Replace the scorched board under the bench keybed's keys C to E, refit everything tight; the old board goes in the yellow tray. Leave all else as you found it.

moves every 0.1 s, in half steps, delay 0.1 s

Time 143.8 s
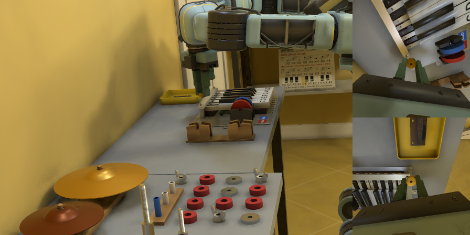C515 R517600731500600500496500600023e576545780 L507600673500600500568500427023e524544599

R490524484500468500500 L497518521502446500500e499504521
R497526495500488500500 L498534511
R500520500 L500530502
R500510500 L500512500
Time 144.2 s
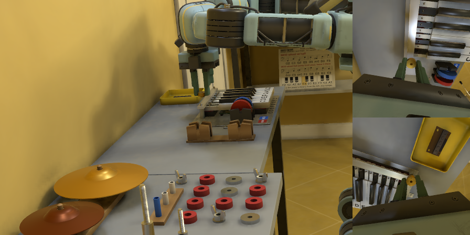C515 R515604727500600500469500595023e573547777 L507604679500600500592500461023e523545604

L500504500
hold
R500500500
hold
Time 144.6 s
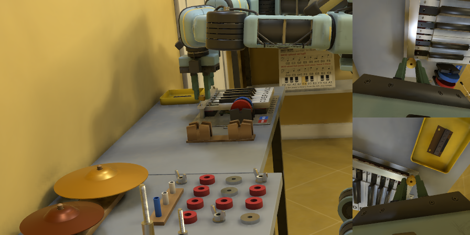C515 R515605727500600500469500595023e573548777 L507605679500600500592500461023e523545604

R502500500 L500500498
R511498502 L498498490500498500500
R518498506 L494498483
R520498508 L494500481498498500500
R517502504 L494504485
